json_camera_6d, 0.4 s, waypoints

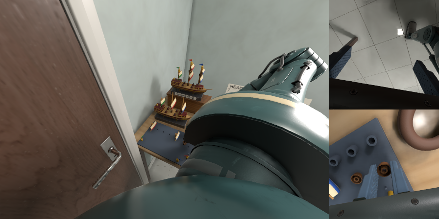R 192 198 637, 0 75 67, 75 44 -49, 22. L -315 657 80, 0 76 65, 66 -48 57, 110. Base. Head -49 41. Camera 622, 0 -75 -66
{"right": {"position": [0.192, 0.198, 0.637], "rotation": [0.664, -0.496, 0.560, 0.747, 0.444, -0.494], "gripper": 0.022}, "left": {"position": [-0.315, 0.657, 0.080], "rotation": [-0.749, -0.430, 0.504, 0.663, -0.484, 0.572], "gripper": 0.110}, "base": [0.000, 0.000, 0.000], "head": [-0.854, 0.722]}

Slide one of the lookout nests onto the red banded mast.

{"right": {"position": [0.142, 0.065, 0.635], "rotation": [0.653, -0.500, 0.569, 0.757, 0.432, -0.489], "gripper": 0.018}, "left": {"position": [-0.315, 0.657, 0.080], "rotation": [-0.749, -0.430, 0.504, 0.663, -0.484, 0.571], "gripper": 0.110}, "base": [0.000, 0.000, 0.000], "head": [-0.854, 0.722]}
